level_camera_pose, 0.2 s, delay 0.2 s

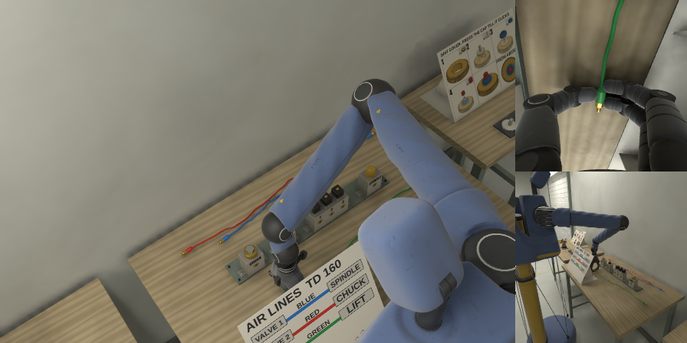R -44 1673 821, 0 100 0, 68 0 -73, 8, tips 0 -17 158, 15 12 159, -15 15 159. Base. Camera 1675, -7 78 62, 100 9 0
R489918455500600500568500427008t500500500i500500500m500500500 B500500500

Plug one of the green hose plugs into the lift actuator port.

R489917455500600500568500427000t500511494i500492496m500491496
